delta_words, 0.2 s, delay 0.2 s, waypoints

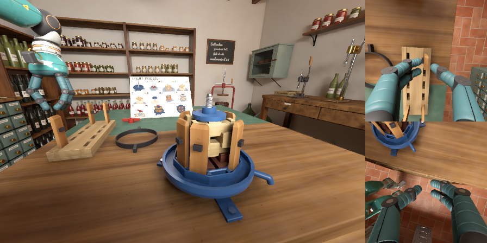R 334 38 122, -23 92 33, 86 3 51, 17, tips 0 -18 146, 12 17 147, -12 17 147. L -397 74 406, 2 98 -22, -97 -3 -22, 17, tips 0 18 146, 12 -17 146, -12 -17 146. Base. Head 24 17. Camera 242, 0 30 96, 100 0 0

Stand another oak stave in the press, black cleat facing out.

R right 0 cw 1 open 1t500501500i500500500m500500500 L left 1 down 31 away 2 tipaway 0 close 1t500500500i500500500m500500500 B500500500 E499500
